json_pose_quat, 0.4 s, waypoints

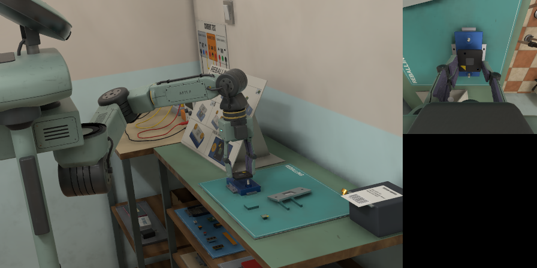R 653 101 59, 0 0 -100, -100 -1 0, 50. Camera 111 -1446 638, 26 92 -27, 95 -30 -11
{"arm": {"position": [0.653, 0.101, 0.059], "rotation": [0.002, -0.710, 0.704, 0.001], "gripper": 0.050}}

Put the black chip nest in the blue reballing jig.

{"arm": {"position": [0.654, 0.101, 0.053], "rotation": [0.002, -0.709, 0.706, 0.001], "gripper": 0.047}}
